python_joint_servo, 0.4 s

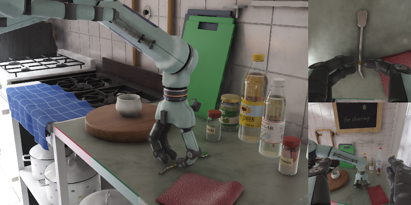R joints -24 15 -4 133 119 53 -85, 560 85 426, 57 82 -7, 82 -57 -9, 152, tips 0 -92 177, 15 90 178, -15 90 178. L joints 21 60 28 70 149 -74 4, 720 297 13, 0 0 -100, 78 -63 0, 19, tips 0 22 159, 15 -20 160, -15 -20 160. Torso joints 513. Camera 792 -493 429, -15 94 -30, 99 16 0
right.servo_j([-0.414, 0.264, -0.076, 2.316, 2.076, 0.921, -1.486])
right.gripper.move(0.152)
right.move_thumb(0.000, -0.092, 0.177)
right.move_index(0.015, 0.090, 0.178)
right.move_middle(-0.015, 0.090, 0.178)
left.servo_j([0.365, 1.045, 0.486, 1.222, 2.601, -1.287, 0.069])
left.gripper.move(0.019)
left.move_thumb(0.000, 0.022, 0.159)
left.move_index(0.015, -0.020, 0.160)
left.move_middle(-0.015, -0.020, 0.160)
torso.move(0.513)

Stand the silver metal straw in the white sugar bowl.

right.servo_j([-0.414, 0.264, -0.075, 2.314, 2.075, 0.920, -1.484])
left.servo_j([0.381, 1.071, 0.505, 1.222, 2.561, -1.272, 0.080])
left.move_thumb(0.000, 0.022, 0.158)
